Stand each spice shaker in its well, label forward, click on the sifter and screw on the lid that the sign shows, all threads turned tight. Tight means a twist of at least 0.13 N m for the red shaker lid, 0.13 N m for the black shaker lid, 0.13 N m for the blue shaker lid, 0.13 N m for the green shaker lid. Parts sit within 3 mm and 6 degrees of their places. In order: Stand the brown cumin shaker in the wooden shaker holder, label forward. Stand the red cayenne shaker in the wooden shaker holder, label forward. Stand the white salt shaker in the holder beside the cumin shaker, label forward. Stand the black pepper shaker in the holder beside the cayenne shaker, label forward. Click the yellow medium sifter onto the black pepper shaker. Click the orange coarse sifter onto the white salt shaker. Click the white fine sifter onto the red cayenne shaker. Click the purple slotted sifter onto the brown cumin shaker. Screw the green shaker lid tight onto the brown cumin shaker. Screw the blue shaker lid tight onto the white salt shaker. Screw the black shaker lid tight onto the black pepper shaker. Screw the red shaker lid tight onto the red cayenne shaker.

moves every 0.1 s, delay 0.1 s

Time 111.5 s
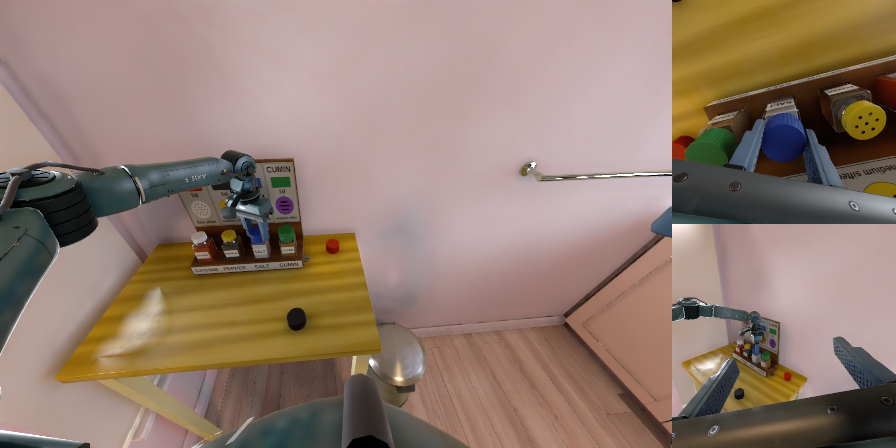C538 R568520290434508575571472565110e612591252 L445610372499600499408499540044e408541309

L500500500500468500500
L500500500500469500500
L500500500500479500500
L500500500500492500488
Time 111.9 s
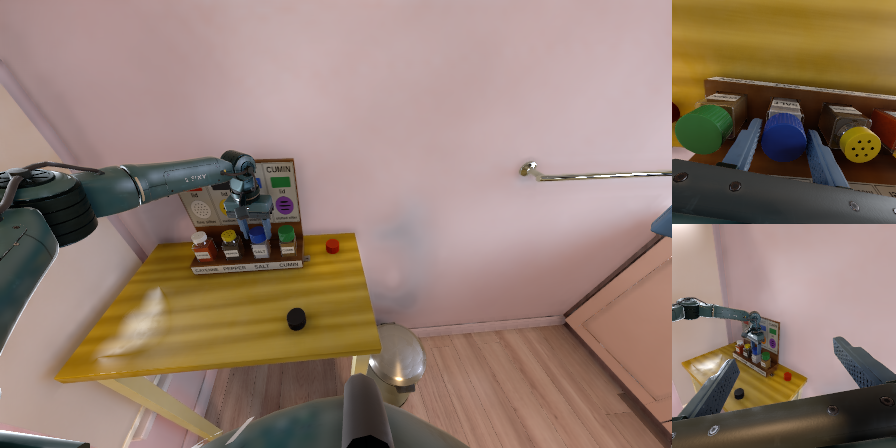C538 R568520290434508575571472565110e611591252 L445611372499600499400499496051e408541309

L500500500500511500500
L500500500500527500500
L500500500500534500500e501497500
L501500500500533500494
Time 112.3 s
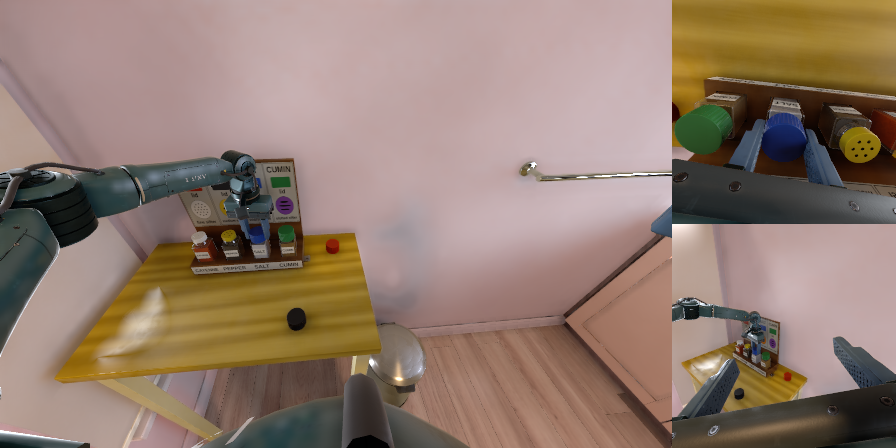C538 R568520290434508575571472565110e612591252 L445610372499600499402499518043e408540309

L501500500500521500500
hold
hold
hold
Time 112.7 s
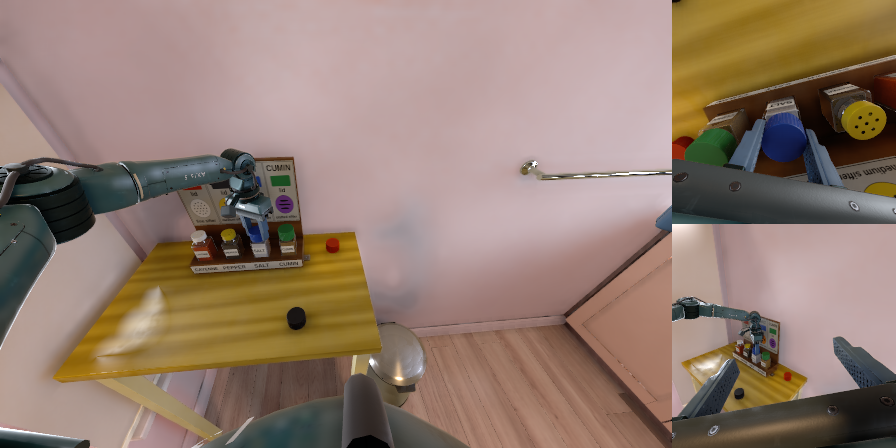C538 R568519290434508575571472565110e612590252 L445610372499600499408499540043e409539309

hold
L501500500500502500517
hold
hold
L499500500
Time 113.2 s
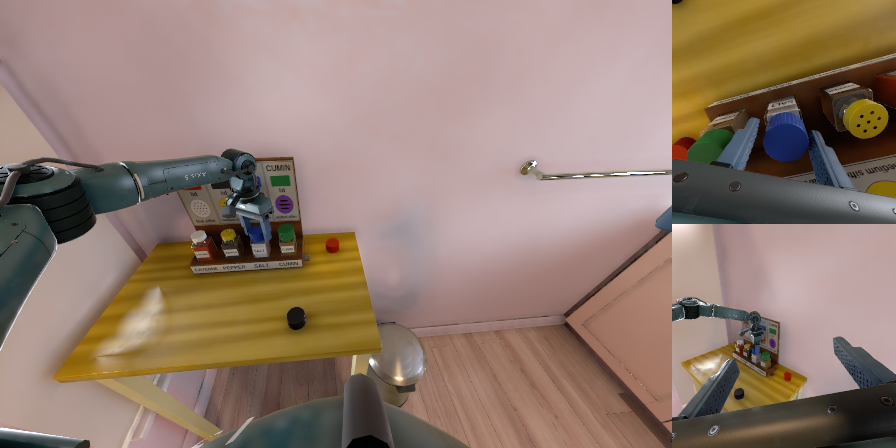C538 R568519290434508575571472565110e612590252 L445610372499600499409499541060e409539309

hold
hold
hold
L500490498
L502479495500498500500
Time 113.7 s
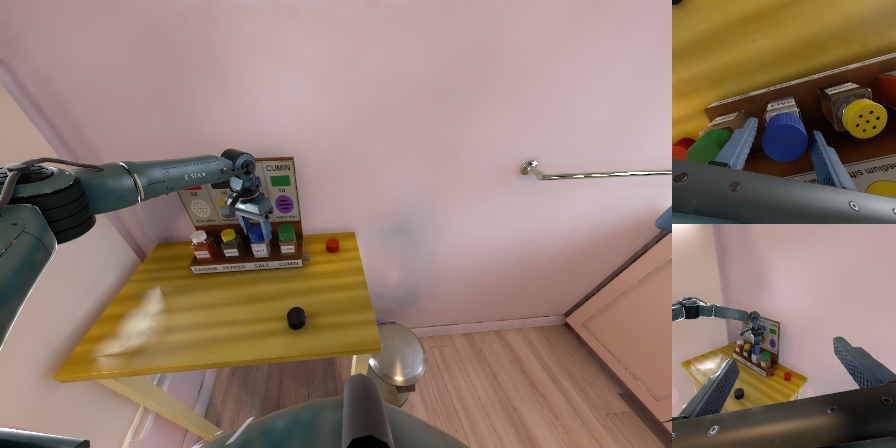C538 R568519290434508575571472565110e612590252 L445610372499600499409499542060e409539309

L507478483500493500500
L512484469500489500500
L516491458500485500500
L518497452500483500500
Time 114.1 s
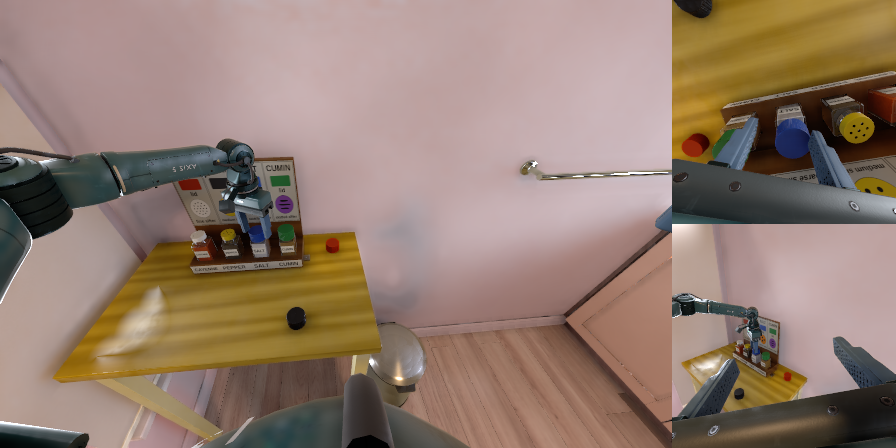C538 R568519290434508575571472565110e612590252 L448602365499600500406499533060e404535306

L519504450500482500500
L519510450499481500500
L520516450499482499500
L519520451499482499500e496503497
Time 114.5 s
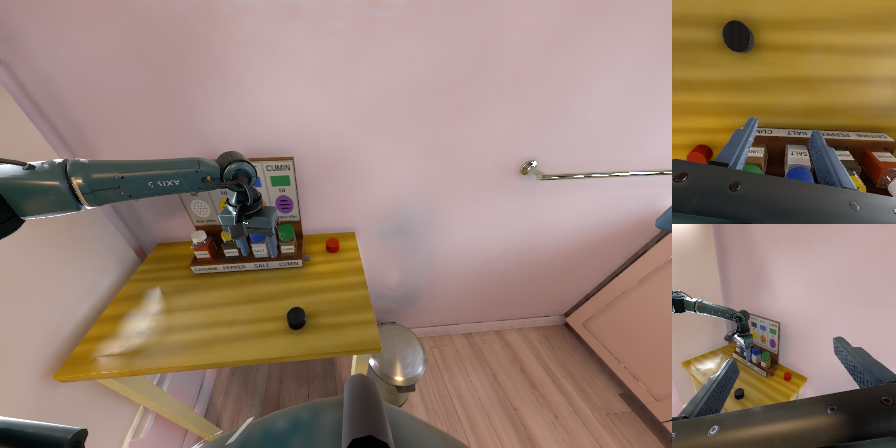C538 R568519290434508575571472565110e612590252 L457603341499600500400499504060e395534300

L518522452499482500500
L518523454500483500500
L518524455500484500500
L517523456499484500500
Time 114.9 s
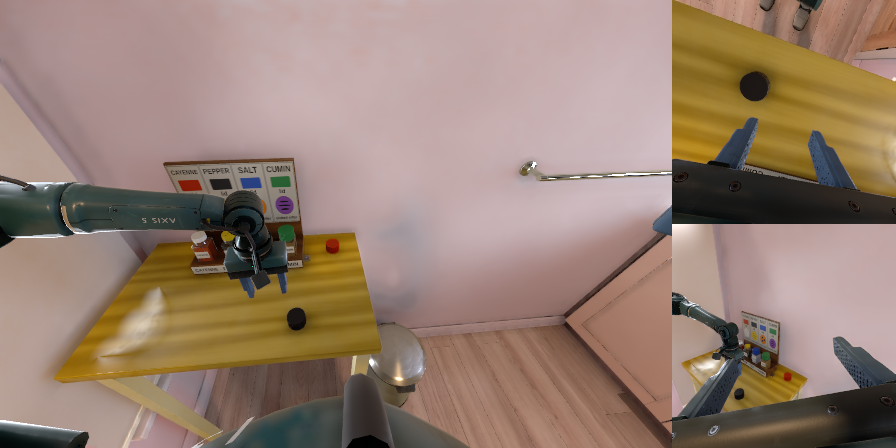C538 R568520290434508575571472565110e612591252 L463612323499600500402499482060e395537300

L515520463500486499500
L512516471500489499500
L506509484500493500500
L502503494
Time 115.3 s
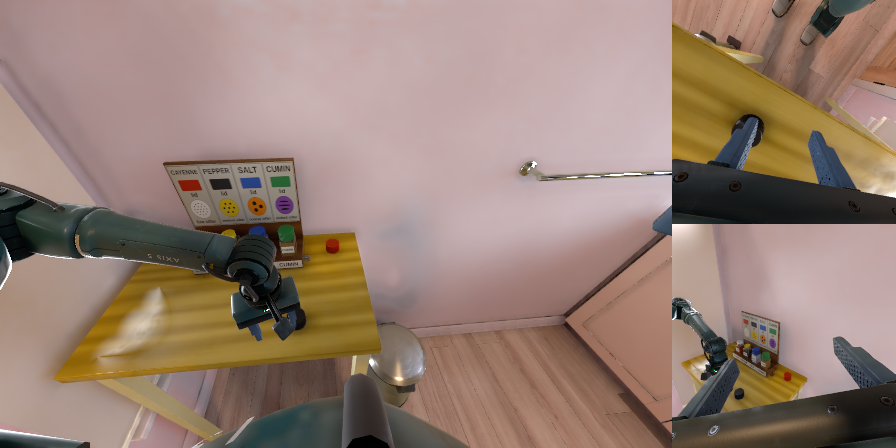C538 R568520290434508575571472565110e612591252 L469620307500600500407500463060e398542303

hold
hold
B500501499
B502505491
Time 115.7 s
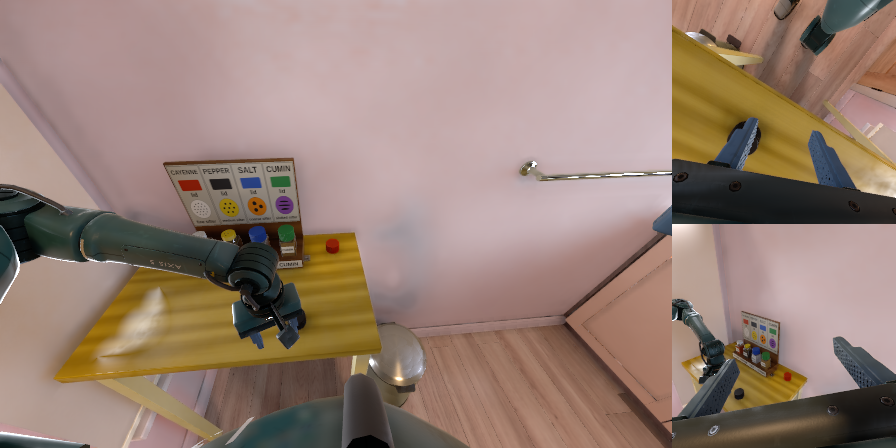C538 R568520290434508575571472565110e612591252 L470621305500600500408500460060e399542303

B505512475
B509520459
B512526447
B513528443
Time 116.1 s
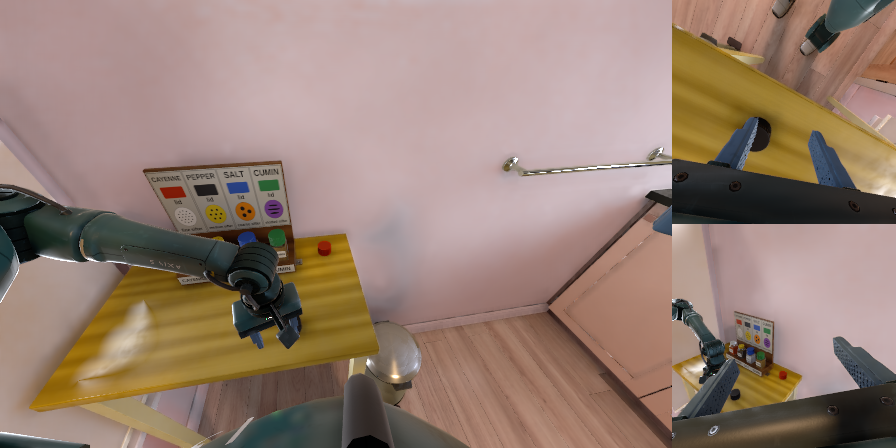C538 R568520290434508575571472565110e612591254 L470621305500600500408500460060e398542301

B513528444
B511524452
B508516467
B503507484
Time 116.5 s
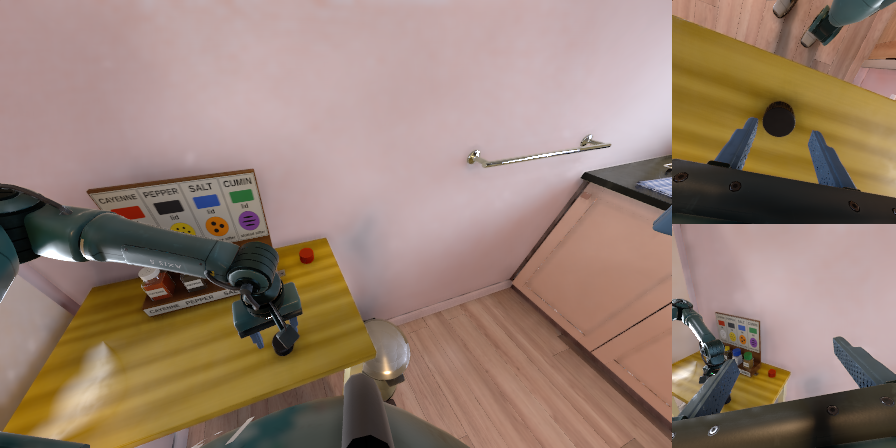C538 R568520290434508575571472565110e613591253 L470621305500600500408500460060e399542301

hold
hold
hold
hold
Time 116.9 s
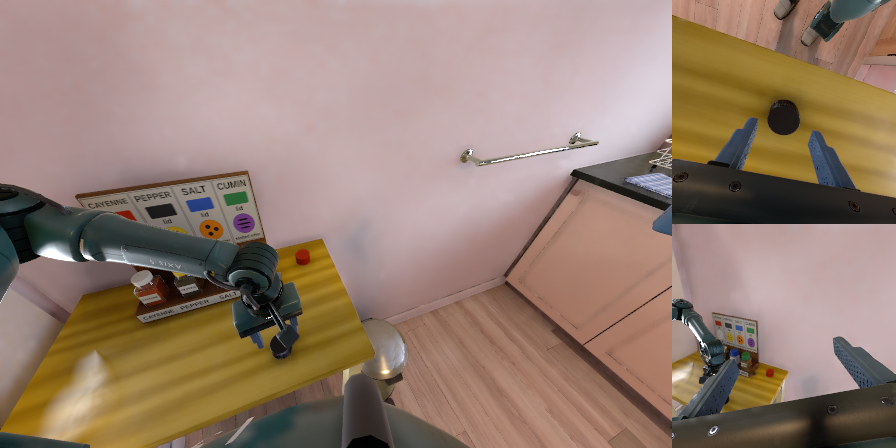C537 R568520290434508575571472565110e612591252 L470621305500600500408500460060e399542304

hold
hold
L500508499
L500517499
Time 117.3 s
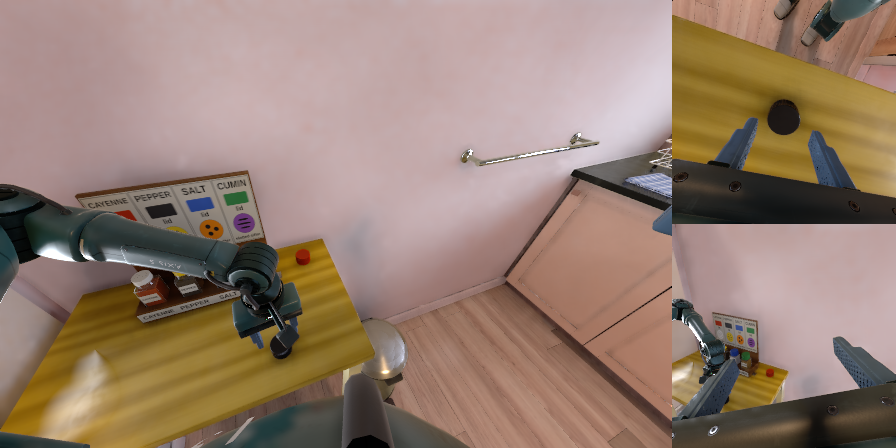C538 R568520290434508575571472565110e612591252 L470621305500600500408500460060e399542303

L500524500
L500526501
L500522500
L500515500
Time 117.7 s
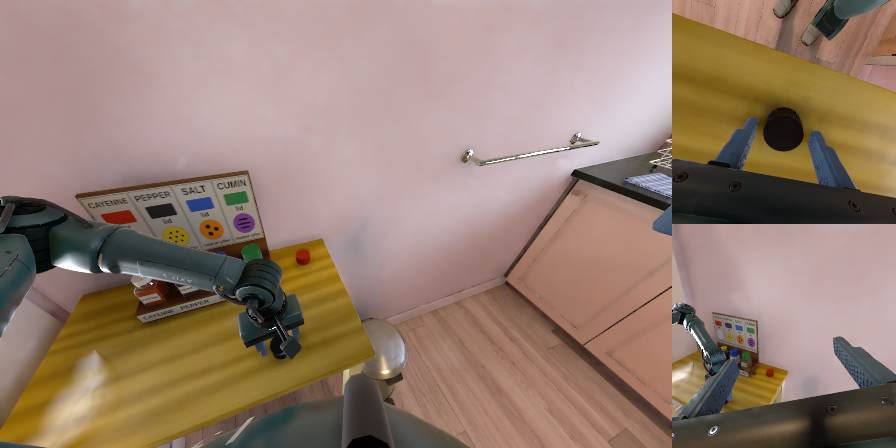C538 R568520290434508575571472565110e612591252 L470632305500600500408499460060e401549304

L500508500
hold
hold
L500500500500500500460
